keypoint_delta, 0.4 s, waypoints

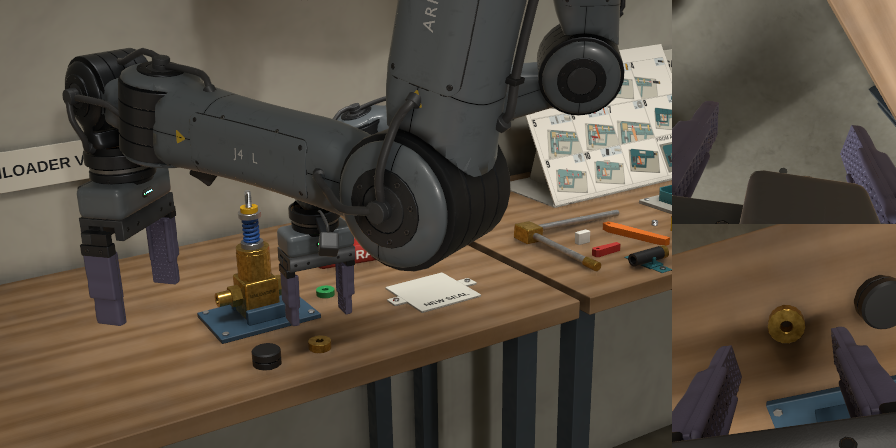R -51 512 1118, -2 100 3, -92 -1 -39, 68. L -220 350 829, 0 100 0, 34 0 94, 94. Base. Camera 1421, -2 33 94, 100 5 0

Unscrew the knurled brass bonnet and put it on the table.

R509471521504499413504500573 L500499500 B500500500
